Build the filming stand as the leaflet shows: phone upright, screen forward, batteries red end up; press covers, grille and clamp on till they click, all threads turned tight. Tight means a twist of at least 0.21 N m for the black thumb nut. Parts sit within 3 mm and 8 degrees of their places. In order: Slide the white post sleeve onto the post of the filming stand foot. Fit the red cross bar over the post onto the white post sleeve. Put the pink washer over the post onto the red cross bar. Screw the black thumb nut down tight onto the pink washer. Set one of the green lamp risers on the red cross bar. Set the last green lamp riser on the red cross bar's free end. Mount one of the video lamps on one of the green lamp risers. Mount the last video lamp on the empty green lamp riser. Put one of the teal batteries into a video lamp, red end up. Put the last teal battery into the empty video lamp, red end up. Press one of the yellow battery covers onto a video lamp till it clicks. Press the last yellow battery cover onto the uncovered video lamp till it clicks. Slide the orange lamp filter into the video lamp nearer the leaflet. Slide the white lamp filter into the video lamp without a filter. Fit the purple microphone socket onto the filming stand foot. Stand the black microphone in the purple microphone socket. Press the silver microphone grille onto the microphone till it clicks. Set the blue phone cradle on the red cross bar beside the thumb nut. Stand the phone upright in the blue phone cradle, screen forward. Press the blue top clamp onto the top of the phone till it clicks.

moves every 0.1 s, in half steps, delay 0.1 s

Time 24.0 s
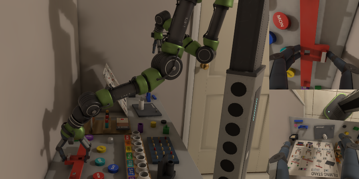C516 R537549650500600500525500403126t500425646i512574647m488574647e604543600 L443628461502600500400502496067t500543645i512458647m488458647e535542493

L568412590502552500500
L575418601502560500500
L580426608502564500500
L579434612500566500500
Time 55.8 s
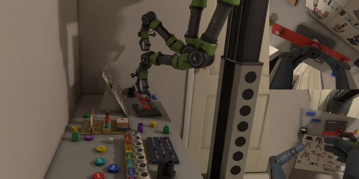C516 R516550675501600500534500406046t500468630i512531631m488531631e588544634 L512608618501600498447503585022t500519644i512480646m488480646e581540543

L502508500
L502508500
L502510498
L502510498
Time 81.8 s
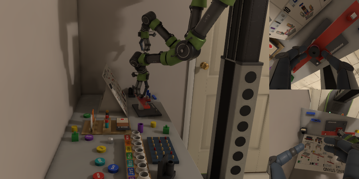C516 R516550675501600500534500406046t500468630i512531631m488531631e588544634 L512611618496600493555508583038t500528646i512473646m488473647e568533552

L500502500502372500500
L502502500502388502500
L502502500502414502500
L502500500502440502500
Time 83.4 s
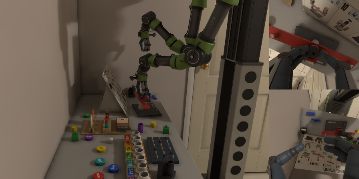C516 R516550675501600500534500406046t500468630i512531631m488531631e588544634 L512612618503600494454507588026t500522646i512479646m488479647e578538546

L504498499500538500500t500484494i500509497m500511496
L504498499500564500500t500476489i500515494m500517493
L505498497500594500500t500478490i500514495m500515494
L505498497500618500500t500479491i500514495m500515494
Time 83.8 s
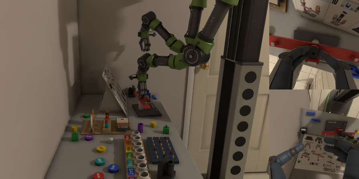C516 R516550675501600500534500406046t500468630i512531631m488531631e588544634 L512613618501600492478508597022t500520645i512481646m488481646e577538547

L505498497500634500500m500516494
L505498497502640498500t500478491i500515495
L505498495500642498500
L505498495500642498500
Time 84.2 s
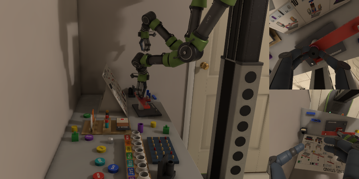C516 R516550675500600500534500406046t500468630i512531631m488531631e588544634 L512613618495600494554508584021t500520645i512481646m488481646e570534551

L503498494500642498500
L503498494498642498500
L503496494498642498500
L501496494498642498500
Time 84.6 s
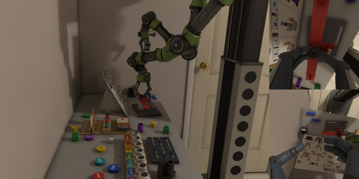C516 R516550675500600500534500406046t500468630i512531631m488531631e588544634 L513613618492600499599508514021t500520645i512481646m488481646e560526560

L501496494498642498500
L501496494498640500500
L501496494498640502500t500479492i500514495
L501496496498642502500
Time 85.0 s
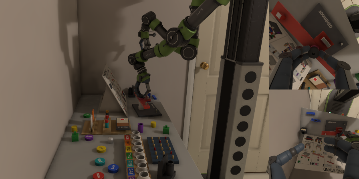C516 R516550675501600500534500406046t500468630i512531631m488531631e588544634 L512613617495600506575508435021t500520645i512481646m488481646e556518569

L499498496498642502500
L498498498498642502500
L498498498498640502500
L498498498498640502500t500480492m500515495
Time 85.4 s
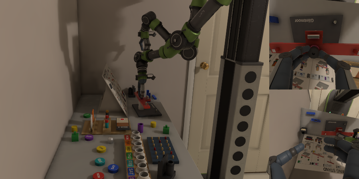C516 R516550675501600500534500406046t500468630i512531631m488531631e588544634 L512613617500600508499508400021t500520645i512481646m488481646e562521570

L500498500498640502500
L500498500500642502500t500481492
L502498500500642502500
L502498500500640502500
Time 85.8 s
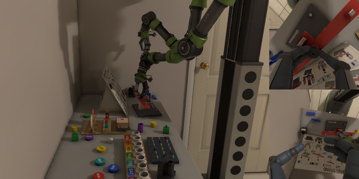C516 R516550675501600500534500406046t500468630i512531631m488531631e588544634 L512613617506600505424508435021t500520645i512481646m488481646e571530562

L502498500500640502500
L502498500502636502500
L502498500502616502500
L502498498502590502500
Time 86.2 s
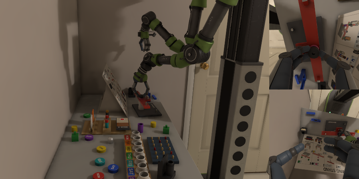C516 R516550675501600500534500406046t500468630i512531631m488531631e588544634 L512613618507600498401507513021t500520645i512481646m488481646e578536552

L502498498502568500500
L502498498502554500500t500483494i500511496m500513495
L502498498500544500500t500482493i500513496m500514495
L502498498500534500500t500481492i500513495m500515494
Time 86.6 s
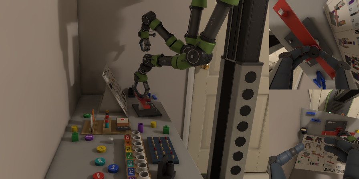C516 R516550675501600500534500406046t500468630i512531631m488531631e588544634 L512613618505600496415507552022t500520645i512481646m488481646e580538548

L502498498500522500500t500481493
Lt500484494i500511496m500513496
hold
hold
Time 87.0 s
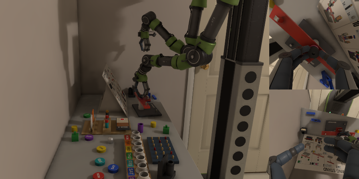C516 R516550675501600500534500406046t500468630i512531631m488531631e588544634 L512613618505600495422507563022t500520645i512481646m488481646e580538547

Li500512496
Lt500488496i500509497m500510497
L503498496500494500500t500496499i500503499m500504499
L503496496500484500500t500501500i500499500m500499500
L503496496500462500500t500502500i500498500m500498500
L503494496500436500500t500503500i500496500m500497500
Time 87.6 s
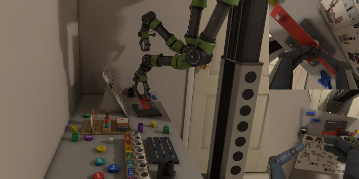C516 R516550675501600500534500406046t500468630i512531631m488531631e588544634 L512613618505600496419507558025t500522645i512480646m488480647e580538547

L503494496500404500500t500503500i500495500m500496500
L503494496500382500500t500504500i500495500m500495500
L500494498502368502500t500504500
L500496498500362502500t500503500
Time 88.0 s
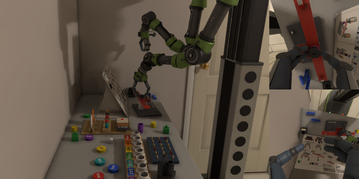C516 R516550675500600500534500406046t500468630i512531631m488531631e588544634 L512612617508600499400508504034t500526645i512475646m488475647e579537550

L500496498500360502500t500501500
L500496498500358502500i500499501m500499500
L502498498500360502500
L503498496498360500500
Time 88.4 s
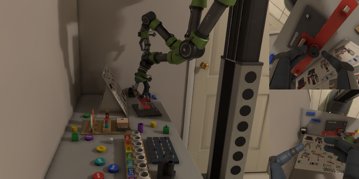C516 R516550675501600500534500406046t500468630i512531631m488531631e588544634 L512612617505600506432508427038t500528646i512473647m488473647e573532560

L505496497498360500500
L505496497498360500500
L505496497500360500500
L505496497500360500500
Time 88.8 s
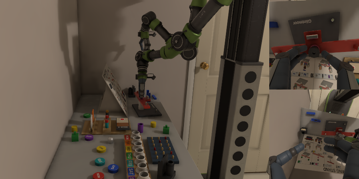C516 R516550675501600500534500406046t500468630i512531631m488531631e588544634 L512612618499600507510507401038t500528646i512473647m488473647e564522569

L505496497500360500500
L505498497500360498500
L502498498500360498500
L504498499500360498500
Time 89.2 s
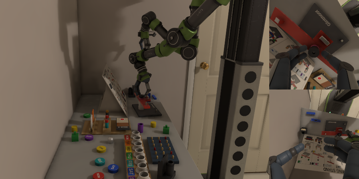C516 R516550675501600500534500406046t500468630i512531631m488531631e588544634 L512612618493600504581508442038t500528646i512473647m488473647e557518570

L502498500500360500500
L504498501500360500500
L504498501502360500500
L504498499502360500500
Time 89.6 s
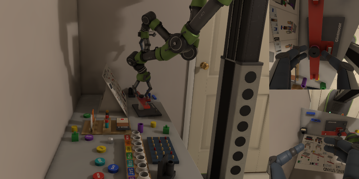C516 R516550675501600500534500406046t500468630i512531631m488531631e588544634 L512612618492600497597508523038t500528646i512473647m488473647e559524562

L502498498502360500500
L502498498502360500500
L500500500502360500500
L500502500502364500500
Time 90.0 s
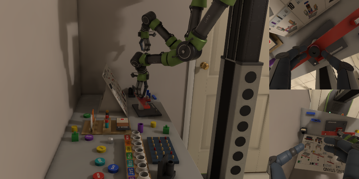C516 R516550675501600500534500406046t500468630i512531631m488531631e588544634 L512612618496600492546508589038t500528646i512473647m488473647e568533552

L502502500504386501500
L502502500504414503500
L502502498502438502500
L502500500500456502500
